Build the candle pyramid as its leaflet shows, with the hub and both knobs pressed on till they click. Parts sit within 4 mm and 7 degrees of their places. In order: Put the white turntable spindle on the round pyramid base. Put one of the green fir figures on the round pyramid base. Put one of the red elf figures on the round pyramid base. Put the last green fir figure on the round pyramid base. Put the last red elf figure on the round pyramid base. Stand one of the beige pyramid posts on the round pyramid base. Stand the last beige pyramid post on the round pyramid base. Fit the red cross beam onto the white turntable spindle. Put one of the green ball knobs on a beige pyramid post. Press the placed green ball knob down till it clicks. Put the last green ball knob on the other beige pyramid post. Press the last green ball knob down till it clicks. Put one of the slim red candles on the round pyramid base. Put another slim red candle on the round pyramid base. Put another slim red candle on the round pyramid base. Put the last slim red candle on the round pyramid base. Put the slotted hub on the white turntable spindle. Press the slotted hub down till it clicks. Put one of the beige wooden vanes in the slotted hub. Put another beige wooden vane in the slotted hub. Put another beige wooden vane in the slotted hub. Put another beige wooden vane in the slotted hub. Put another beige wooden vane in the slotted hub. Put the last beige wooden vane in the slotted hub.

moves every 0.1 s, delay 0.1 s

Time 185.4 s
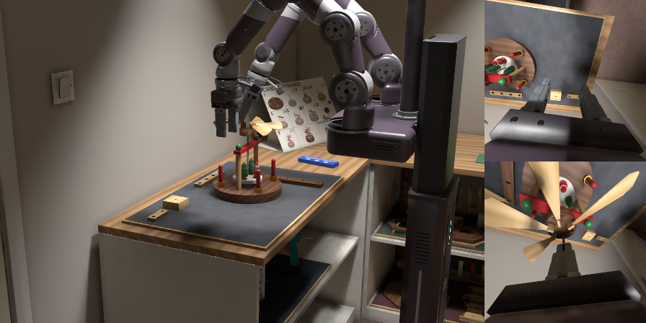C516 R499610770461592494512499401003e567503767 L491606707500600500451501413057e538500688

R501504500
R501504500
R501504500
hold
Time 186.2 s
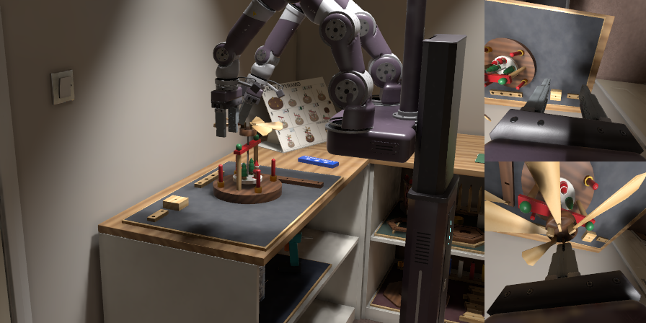C516 R499612770461592494512499401003e565505767 L491606707500600500451501413057e538500688

hold
hold
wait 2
R502497500 L501497500
R501490500e500492500 L501491500e499492501
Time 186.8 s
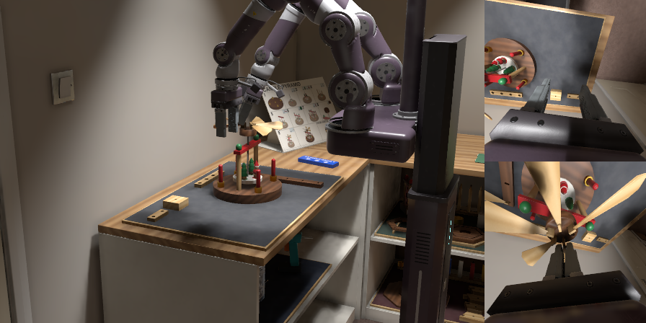C516 R499612770461592494512499401008e565505767 L491606707500600500451501413057e538500688

R501483500e499484501 L501483500e499484501
R501478500e499479501 L501478500e499479501
R502479500e499480501 L502479500e499480501
R501484500e499484501 L502484500e499484501
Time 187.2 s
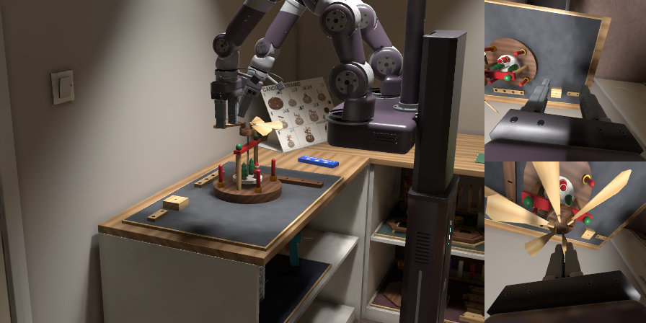C516 R499605770461592494512499401008e565499767 L491599707500600500451500413057e538494688

R501493500e498493501 L501492500
hold
hold
hold
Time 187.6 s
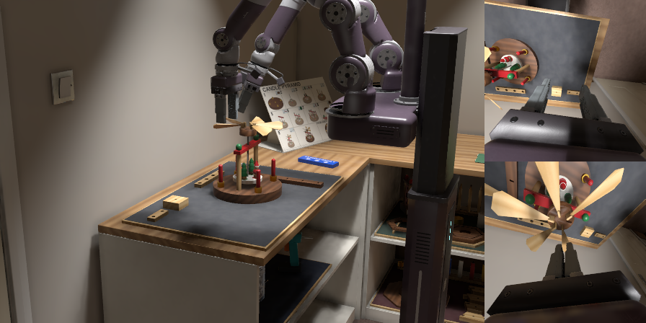C516 R499602770461592494512499401008e565495767 L491596707500600500451501413057e538490689

hold
R502498506500495500500
R502500516500490499505
R502507532501481497500
R504515546502473496500
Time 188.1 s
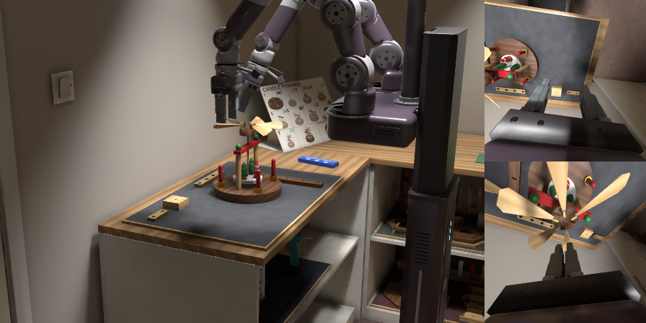C516 R499602773462592492520499402013e565495770 L491596706500600501451501413057e538490689

R504520554502469496500
R504523556503467496500
R505531552504468496500
R505540546504471497503
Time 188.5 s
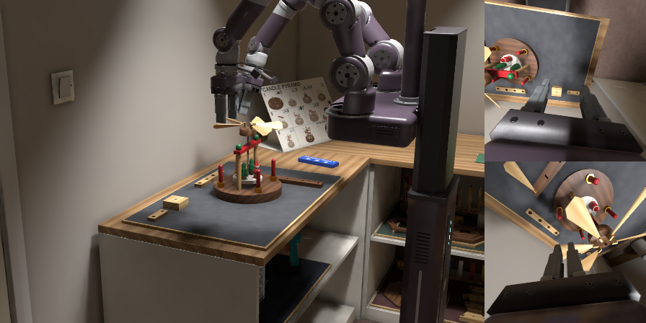C516 R500610795475595480560499420013e559506786 L491596707500600500451501413057e538490688

R504549535504475498500
R503555525504480499500
R502557517503486500500
R501555511502491500500
